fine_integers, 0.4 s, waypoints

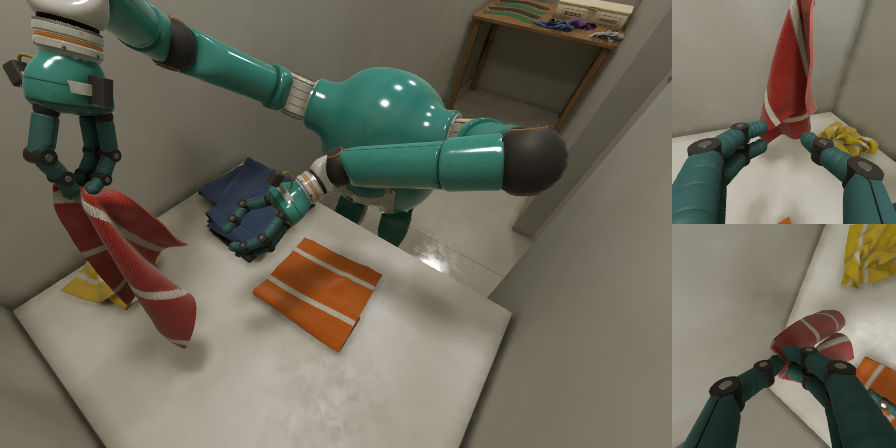R 656 -209 1224, 55 5 -83, -81 -22 -55, 0, tips 0 -8 146, 12 7 146, -12 8 146. L 546 -97 1054, 82 -51 -28, -53 -85 0, 36, tips 0 27 145, 12 -26 146, -12 -26 147. Base. Camera 778 203 1490, -59 -26 -76, -43 90 2
65597,-20928,122372,-21077,16520,-5862,0,0,-775,14563,1152,701,14602,-1152,831,14635,54574,-9684,105410,21888,-6261,16499,3570,0,2700,14547,1152,-2571,14641,-1151,-2589,14658,0,0,0

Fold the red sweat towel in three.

66620,-20051,123124,-22119,14716,-5359,0,0,2111,12736,1152,-1399,13485,-1151,-1293,13556,56055,-13622,107089,21108,-7538,15753,3534,0,2710,14544,1151,-2579,14635,-1152,-2615,14651,0,0,0
